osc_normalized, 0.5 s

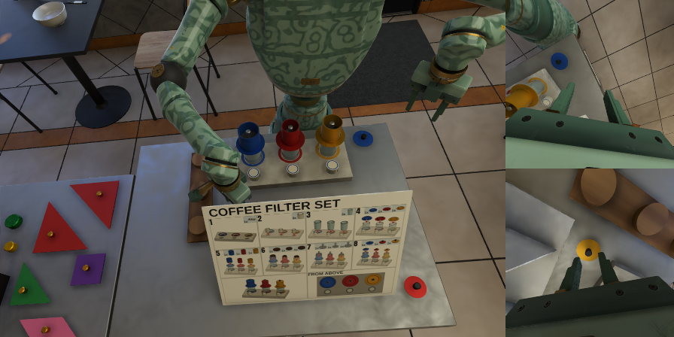R 557 -217 70, 0 0 -100, -68 -73 0, 32. L 360 265 203, -1 0 -100, 54 84 -1, 54. Base. Camera 912 -77 838, -51 -11 -85, -6 99 -9

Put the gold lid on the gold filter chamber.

[0.001, 0.033, -0.227, 0.000, 0.000, 0.000, 0.42, 0.000, 0.000, 0.000, 0.000, 0.000, 0.000, 0.01, 0.000, 0.000, 0.000]
